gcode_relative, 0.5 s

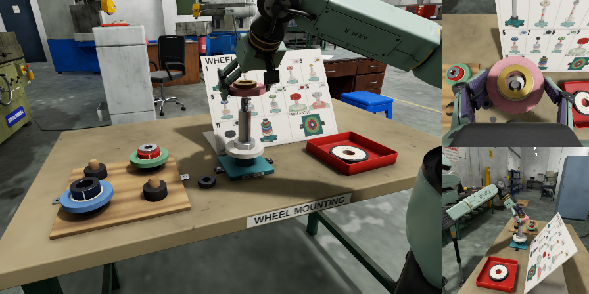R 748 -96 204, 63 -11 -77, -18 -98 0, 99. Base. Camera 188 247 359, 81 -40 -42, -45 -89 -3

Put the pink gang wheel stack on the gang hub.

G91 G1 X0.1 Y-0.2 Z-4.7 A0.0 B0.0 C0.0 S90.5
